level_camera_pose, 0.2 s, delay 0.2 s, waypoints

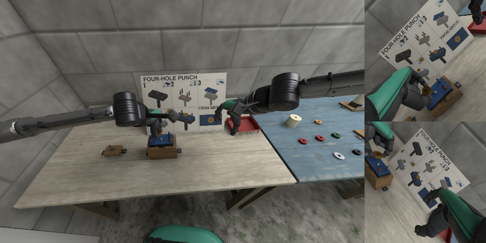R 160 335 319, 0 100 1, -41 0 91, 65, tips 15 7 124, 24 87 125, 6 87 125, -10 40 66, -21 39 60. L -100 365 313, 0 100 0, -11 0 -99, 12, tips 15 -28 124, 15 -65 125, 7 -45 63, -10 -42 56, -22 -42 51. Base. Head 5 37. Camera 516, -1 70 71, 100 1 0
R540584330500600501459500591065t500500500i500500500m500500500r500500500l500500500 L475591328500600500489500401012t500500500i500500500m500500500r500500500l500500500 B500500500 E500500

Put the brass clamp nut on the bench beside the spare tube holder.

R540584330500600501460499591066m500499500r500500499l499500500 L454590324500600500469500405000t502482494i503518494r499498499l501501500
